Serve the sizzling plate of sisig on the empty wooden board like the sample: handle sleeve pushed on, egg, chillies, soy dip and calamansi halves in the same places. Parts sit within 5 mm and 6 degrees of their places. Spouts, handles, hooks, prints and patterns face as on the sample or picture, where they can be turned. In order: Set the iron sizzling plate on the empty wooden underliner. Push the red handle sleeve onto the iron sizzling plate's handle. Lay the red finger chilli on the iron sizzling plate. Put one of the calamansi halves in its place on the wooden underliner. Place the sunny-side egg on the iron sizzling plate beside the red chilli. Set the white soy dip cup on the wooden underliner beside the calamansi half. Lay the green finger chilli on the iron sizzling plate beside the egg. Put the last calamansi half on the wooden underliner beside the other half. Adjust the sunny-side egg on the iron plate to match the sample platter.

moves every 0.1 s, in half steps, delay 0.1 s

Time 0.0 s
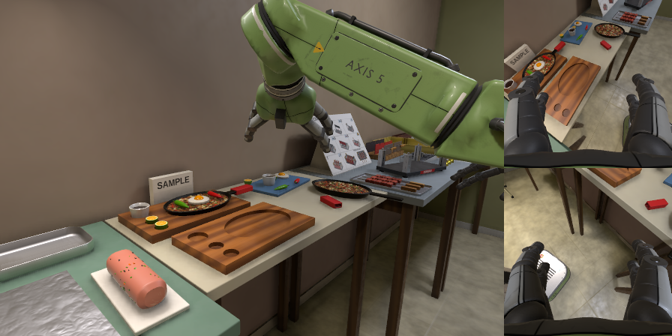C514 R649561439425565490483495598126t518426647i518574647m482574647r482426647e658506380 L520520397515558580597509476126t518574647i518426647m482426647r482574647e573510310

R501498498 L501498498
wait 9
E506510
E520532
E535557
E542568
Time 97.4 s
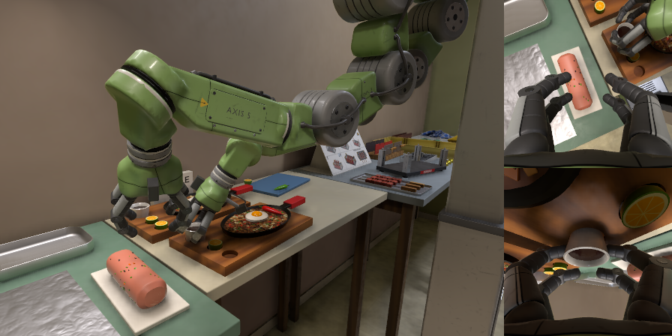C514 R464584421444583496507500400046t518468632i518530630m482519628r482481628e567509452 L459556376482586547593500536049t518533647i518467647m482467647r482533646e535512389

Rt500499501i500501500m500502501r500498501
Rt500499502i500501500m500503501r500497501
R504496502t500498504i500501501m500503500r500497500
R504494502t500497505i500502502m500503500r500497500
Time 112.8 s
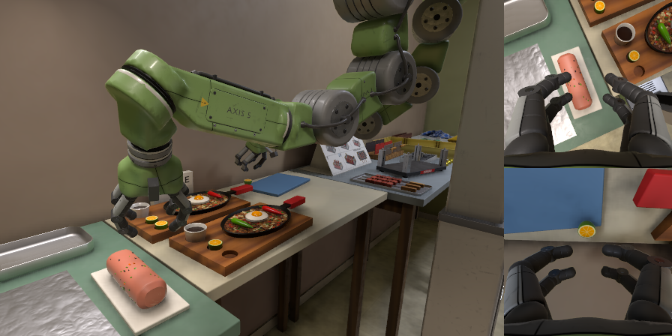C514 R498572544461587531437499422038t518473631i518527631m482527631r482473630e592523492 L459556376482586547593500536049t518533647i518467647m482467647r482533646e534512389

R498514504
R495532506502500501500
R494542508
R492544507
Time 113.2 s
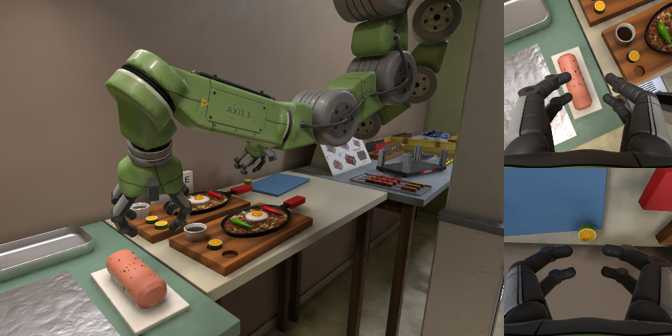C514 R497577545461587531437500422038t518473631i518527631m482527631r482473630e591524493 L459556376482586547593500536049t518533647i518467647m482467647r482533646e534512389

R495536506
R498526504
R498516504
R501512503
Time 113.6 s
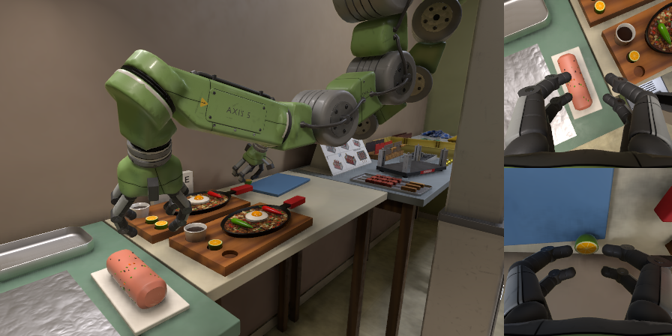C514 R495585547461587531437500422038t518473631i518527631m482527631r482473630e589524494 L459556376482586547593500536049t518533647i518467647m482467647r482533646e534512389

R502504501500502500500
R502502501
hold
hold
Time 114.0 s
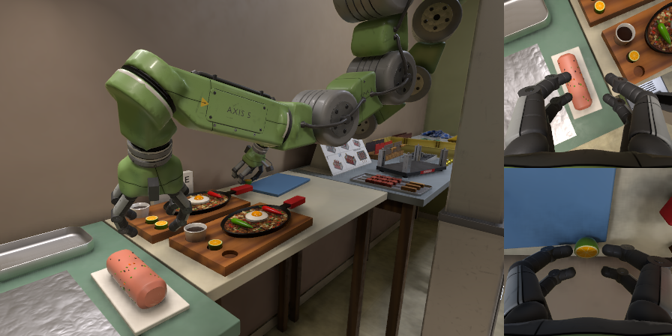C514 R495586547461587532437500423038t518473631i518527631m482527631r482473630e588523494 L459556376482586547593500536049t518533647i518467647m482467647r482533646e534512389

hold
Rt500507500i500495500m500495500r500505501
hold
Ri500495500m500495500r500505500
Rt500499500i500498500m500495500r500505500
Rt500499498i500496498m500497498r500503498
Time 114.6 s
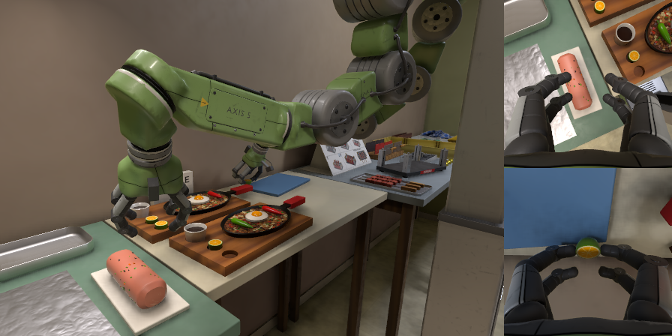C514 R495586547461587532437500423029t518478631i518523631m482523631r482478631e588523494 L459556376482586547593500536049t518533647i518467647m482467647r482533646e534512389

Rt500501498i500494497m500495497r500505497
Rt500504497i500492496m500494496r500506496
Rm500495498r500505498
R503490499t500506498i500492498m500495499r500505499
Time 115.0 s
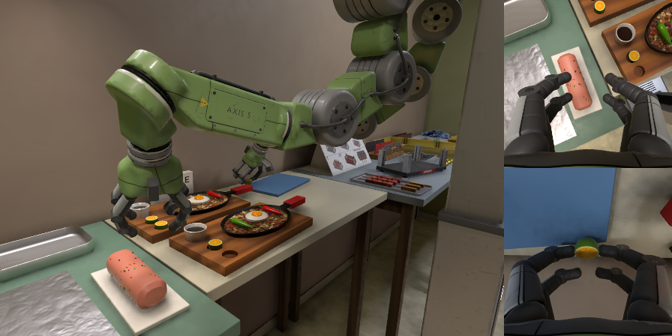C514 R495586547461587532437500423027t518477630i518520630m482517628r482483628e588524494 L459556376482586547593500536049t518533647i518467647m482467647r482533646e534512389

R503478499t500506499
R502464487t500507499i500492498m500497500r500503500
R500452469i500491497
R500454442500496500500t500504499i500493498m500501501r500499501
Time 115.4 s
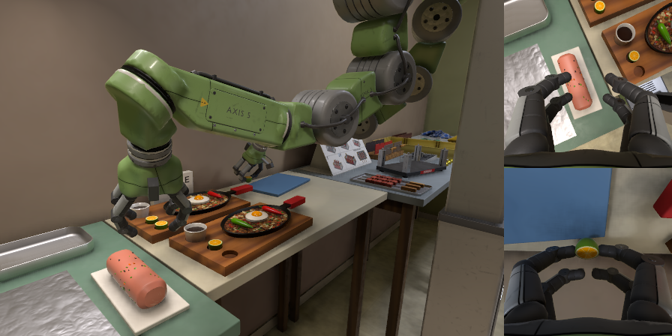C514 R495583547461587532437500423025t518479630i518520630m482513627r482488627e589523493 L459556376482586547593500536049t518533647i518467647m482467647r482533646e534512389

R498464414500492500500t500503499i500494498m500503502r500497502
R498476396500488500500t500502499i500495499m500504502r500496502
R497486389500482500500i500496499m500504502
R496494391500478500500t500502499i500497499r500497501
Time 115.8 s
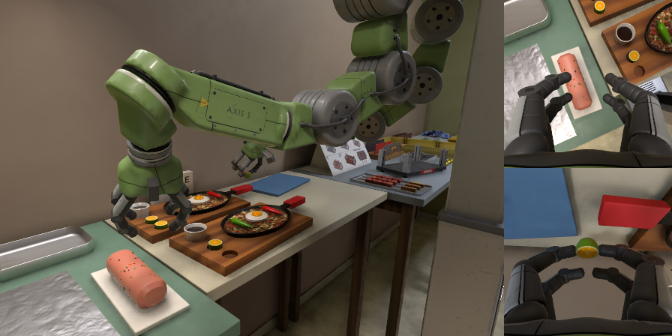C514 R494574529460586530441500419025t518479631i518520631m482514629r482486629e593525487 L459556376482586547593500536049t518533647i518467647m482467647r482533646e534512389

R496498391500474500500m500502501
R496498391499472502500r500498501
R496498391497472501500t500501500
R496498391498472499500i500497499
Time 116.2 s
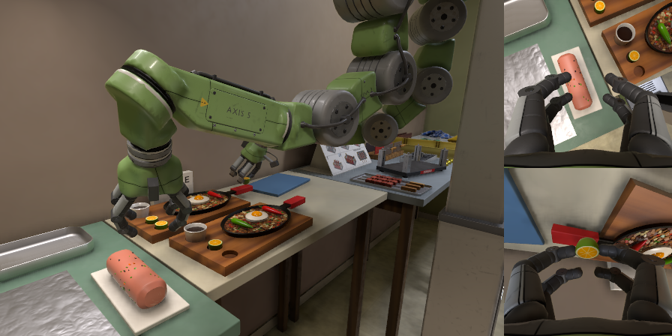C514 R492573505455586523457501410026t518478631i518521631m482517630r482484630e597527480 L459556376482586547593500536049t518533647i518467647m482467647r482533646e534512389

R496498391498470499500m500501500
R497500389500470500500r500499500
R497500389500472500500
R496500391498472499500t500503499
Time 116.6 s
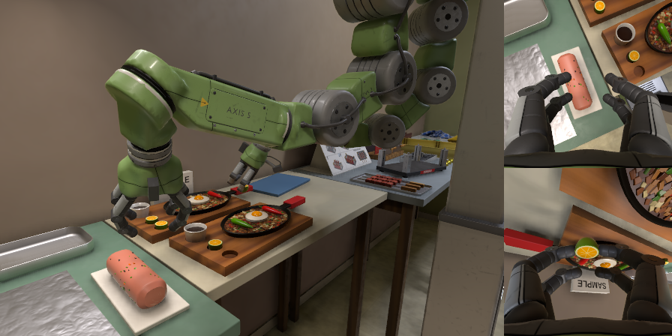C514 R491573481451586512477501403027t518478631i518521631m482517630r482483630e598527475 L459556376482586547593500536049t518533647i518467647m482467647r482533646e534512389

R496498391497472501500i500496498m500499499r500502499
R496498391497472501500t500504498i500495498m500498499
R496498391500470500500
R496498391500470500500
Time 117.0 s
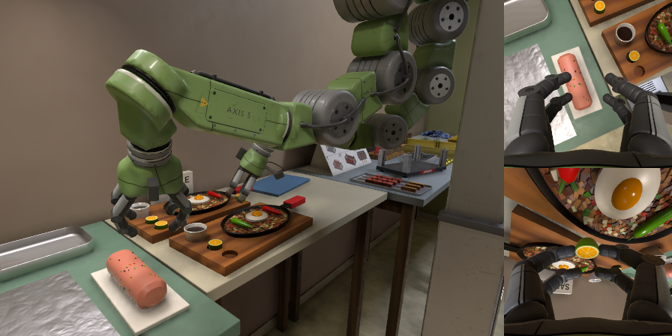C514 R490574457450587502497501400026t518478631i518520631m482517629r482484630e596527470 L459556376482586547593500536049t518533647i518467647m482467647r482533646e534512389

R496496391497472501500r500501500
R496500391497474501500
R496502391498474499500
R496502391500476500500t500502499
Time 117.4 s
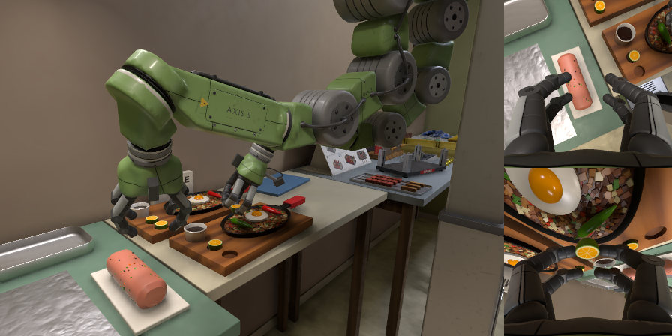C514 R488574436451587493515501401026t518479631i518520631m482516629r482484629e592525464 L459556376482586547593500536049t518533647i518467647m482467647r482533646e534512389

R497508394499482502500i500496498m500501500r500499500
R497514403497488501500m500501501r500498501
R500520420t501502500i500497499m500502501
R500520446
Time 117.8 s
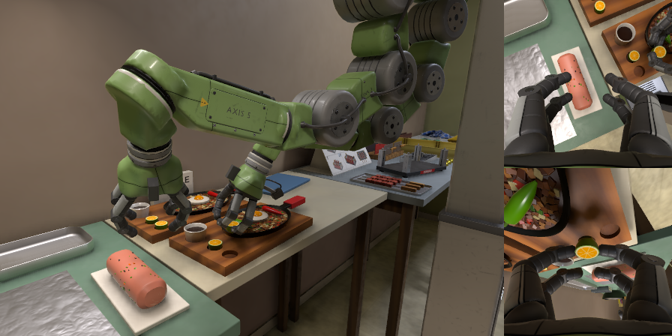C514 R487576409452587485531501405026t518478631i518520631m482516629r482484629e585520455 L459556376482586547593500536049t518533647i518467647m482467647r482533646e534512389

R502518474
R502512492t500502499
hold
R504502502
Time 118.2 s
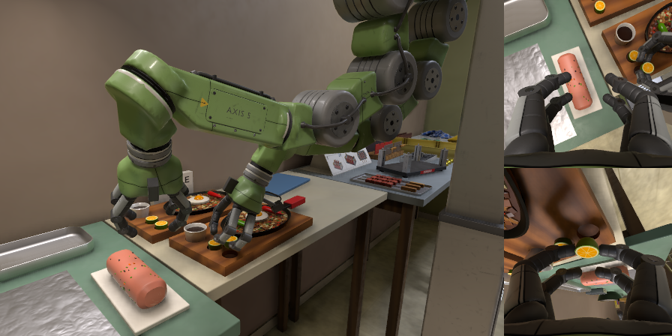C514 R486580402452587484532500405026t519478631i518520631m482518630r482483630e583519451 L459556376482586547593500536049t518533647i518467647m482467647r482533646e534512389

hold
Rt500503499i500496499m500499500r500501500
hold
Ri500496498r500501499
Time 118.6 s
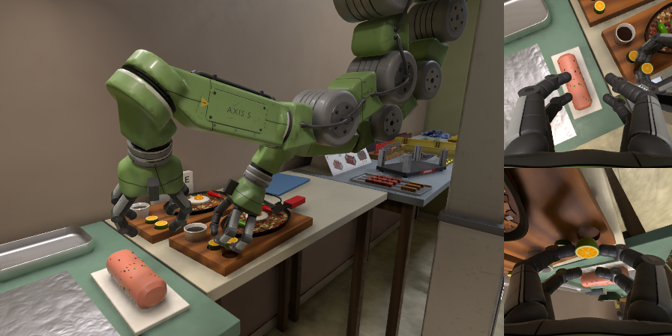C514 R487580402452587484532500405026t519478631i518521631m482518630r482483630e583519451 L459556376482586547593500536049t518533647i518467647m482467647r482533646e534512389

R502502501
R503512499500498500500t500502499r500499500
R503518499i500497499m500501500
R502516501
